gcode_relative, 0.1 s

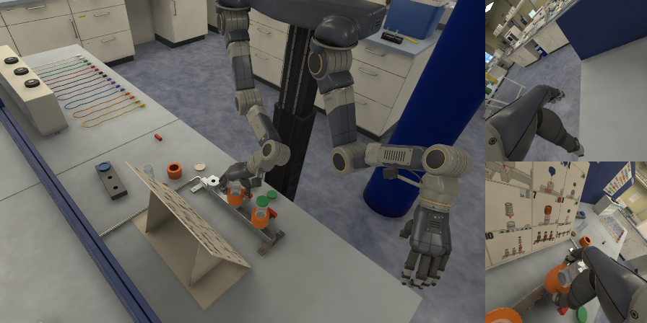R 389 147 110, 0 0 -100, 47 -88 0, 59, tips 16 9 124, 24 83 126, 6 83 126, -10 43 56, -22 42 51. L 343 659 283, -1 0 -100, -87 -50 0, 96, tips 15 12 123, 21 -106 124, 4 -106 125, -13 -107 122, -28 -104 102. Base. Camera 874 628 895, -53 -50 -68, -71 70 4

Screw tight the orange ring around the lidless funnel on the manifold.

T1 G91 G1 X0.0 Y0.0 Z0.0 A0.0 B0.0 C0.0 S63.5
T1 M100 (thumb) -0.1 1.1 0.0
T1 M100 (ring) 0.0 -1.0 4.0
T1 M100 (little) 1.0 -2.0 3.0
